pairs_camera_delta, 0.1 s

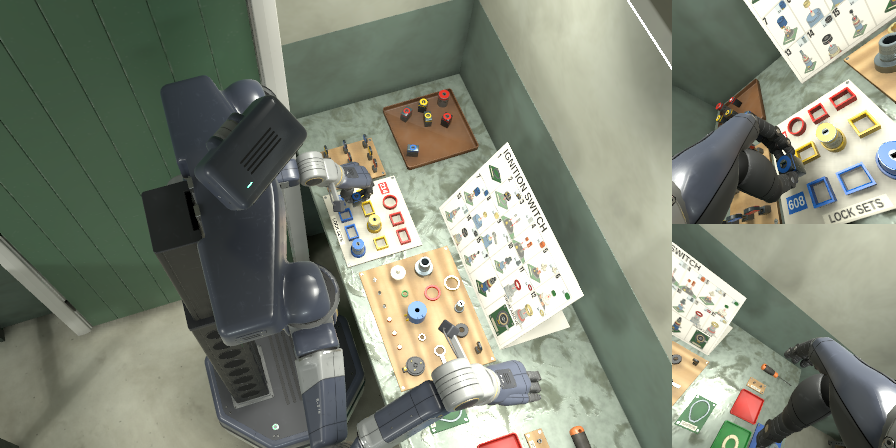R 300 302 1395, 2 44 90, 96 -27 11, 96, tips 15 -12 123, 21 106 124, 4 106 125, -13 107 122, -28 104 102. L 56 -71 1987, 2 43 90, -92 36 -15, 18, tips 15 -29 124, 25 -61 126, 6 -62 125, -10 -43 56, -22 -42 51. Base. Camera 1838, -2 -44 -90

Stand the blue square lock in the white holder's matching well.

R: position x=+0 y=+0 z=+0 rotation rx=-0.1 ry=+0.1 rz=+0.0 | L: position x=-26 y=+20 z=+1 rotation rx=-0.2 ry=+1.4 rz=+3.8 grip=-15 thumb thumb_x=+3 thumb_y=-27 thumb_z=-10 index index_x=-3 index_y=+16 index_z=-6 middle middle_x=-1 middle_y=+14 middle_z=-6 ring ring_x=+0 ring_y=+0 ring_z=+0 little little_x=+0 little_y=+0 little_z=+0 | base forward=+0 left=+0 turn_left=+0.0
